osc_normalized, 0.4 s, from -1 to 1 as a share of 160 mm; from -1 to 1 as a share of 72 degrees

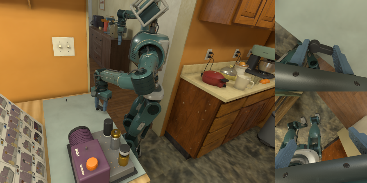R 252 -244 345, 0 0 -100, 0 -100 0, 110. L 294 324 72, 1 0 -100, 88 -47 1, 48. Base. Camera 157 1067 604, -8 -88 -47, -99 1 13

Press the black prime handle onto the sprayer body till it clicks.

[0.000, 0.000, 0.000, 0.000, 0.000, 0.000, -1.00, -0.033, 0.484, 0.319, -0.001, 0.000, -0.383, 0.30, 0.000, 0.000, 0.000]
